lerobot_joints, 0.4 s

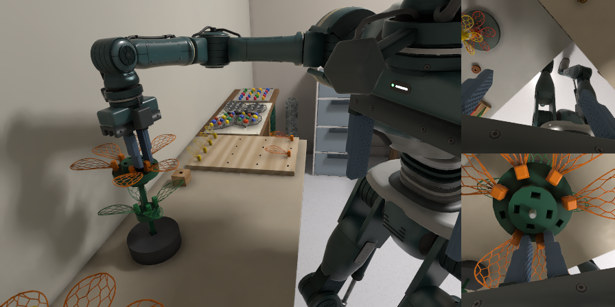R joints 93 32 -85 75 94 -96 -86, 550 -174 239, -2 5 -100, -77 -63 -2, 17. L joints -10 133 32 127 134 -77 48, 311 236 345, 0 0 -100, -1 -100 0, 110. Torso joints 436. Base. Camera 512 404 518, -23 -86 -46, -95 30 -9
{"right_j1.pos": 93.0, "right_j2.pos": 31.7, "right_j3.pos": -84.7, "right_j4.pos": 74.9, "right_j5.pos": 93.5, "right_j6.pos": -96.1, "right_j7.pos": -85.5, "right_grip.pos": 15, "left_j1.pos": -9.8, "left_j2.pos": 133.0, "left_j3.pos": 32.0, "left_j4.pos": 127.2, "left_j5.pos": 134.0, "left_j6.pos": -77.2, "left_j7.pos": 48.0, "left_grip.pos": 100, "t1.pos": 435.7, "forward.pos": 0.0, "left.pos": 0.0, "turn_left.pos": 0.0}

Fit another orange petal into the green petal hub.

{"right_j1.pos": 96.5, "right_j2.pos": 33.4, "right_j3.pos": -84.9, "right_j4.pos": 77.1, "right_j5.pos": 96.2, "right_j6.pos": -98.2, "right_j7.pos": -82.6, "right_grip.pos": 43, "left_j1.pos": -9.9, "left_j2.pos": 133.1, "left_j3.pos": 32.0, "left_j4.pos": 127.3, "left_j5.pos": 134.1, "left_j6.pos": -77.1, "left_j7.pos": 48.1, "left_grip.pos": 100, "t1.pos": 435.9, "forward.pos": -0.3, "left.pos": -0.1, "turn_left.pos": 0.0}
